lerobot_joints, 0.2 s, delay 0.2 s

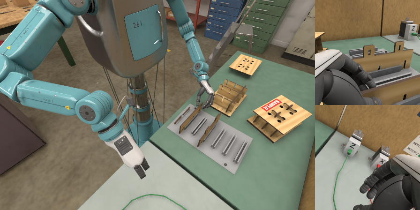R joints 15 68 -27 108 43 -55 53, 450 -396 1116, 3 14 -99, 97 -26 0, 23, tips 15 28 124, 21 65 126, 4 66 125. L joints 12 29 -47 80 65 -10 14, 419 84 945, 5 -69 -72, -99 5 -12, 16, tips 16 -31 125, 21 -62 126, 4 -62 125. Torso joints 553. Base. Camera 622 -494 1587, -45 49 -74, 75 66 -2
{"right_j1.pos": 15.2, "right_j2.pos": 67.6, "right_j3.pos": -27.4, "right_j4.pos": 108.4, "right_j5.pos": 42.9, "right_j6.pos": -55.3, "right_j7.pos": 52.9, "right_grip.pos": 23, "right_thumb_x.pos": 14.8, "right_thumb_y.pos": 28.0, "right_thumb_z.pos": 124.5, "right_index_x.pos": 20.9, "right_index_y.pos": 65.3, "right_index_z.pos": 125.7, "right_middle_x.pos": 3.8, "right_middle_y.pos": 65.8, "right_middle_z.pos": 125.0, "left_j1.pos": 11.7, "left_j2.pos": 29.2, "left_j3.pos": -47.1, "left_j4.pos": 79.6, "left_j5.pos": 65.2, "left_j6.pos": -10.2, "left_j7.pos": 14.2, "left_grip.pos": 17, "left_thumb_x.pos": 15.6, "left_thumb_y.pos": -31.0, "left_thumb_z.pos": 124.8, "left_index_x.pos": 21.2, "left_index_y.pos": -62.4, "left_index_z.pos": 125.8, "left_middle_x.pos": 4.2, "left_middle_y.pos": -62.5, "left_middle_z.pos": 125.4, "t1.pos": 552.8, "forward.pos": 0.0, "left.pos": 0.0, "turn_left.pos": 0.0}

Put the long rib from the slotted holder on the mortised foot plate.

{"right_j1.pos": 15.1, "right_j2.pos": 67.7, "right_j3.pos": -27.4, "right_j4.pos": 108.3, "right_j5.pos": 42.9, "right_j6.pos": -55.2, "right_j7.pos": 52.9, "right_grip.pos": 24, "right_thumb_x.pos": 14.7, "right_thumb_y.pos": 27.8, "right_thumb_z.pos": 124.5, "right_index_x.pos": 20.9, "right_index_y.pos": 64.7, "right_index_z.pos": 125.7, "right_middle_x.pos": 3.7, "right_middle_y.pos": 65.8, "right_middle_z.pos": 125.0, "left_j1.pos": 3.6, "left_j2.pos": 20.1, "left_j3.pos": -30.9, "left_j4.pos": 91.2, "left_j5.pos": 37.2, "left_j6.pos": -28.9, "left_j7.pos": 27.0, "left_grip.pos": 17, "left_thumb_x.pos": 15.5, "left_thumb_y.pos": -31.1, "left_thumb_z.pos": 124.8, "left_index_x.pos": 21.2, "left_index_y.pos": -62.4, "left_index_z.pos": 125.8, "left_middle_x.pos": 4.3, "left_middle_y.pos": -62.6, "left_middle_z.pos": 125.3, "t1.pos": 552.9, "forward.pos": 0.0, "left.pos": 0.1, "turn_left.pos": 0.0}
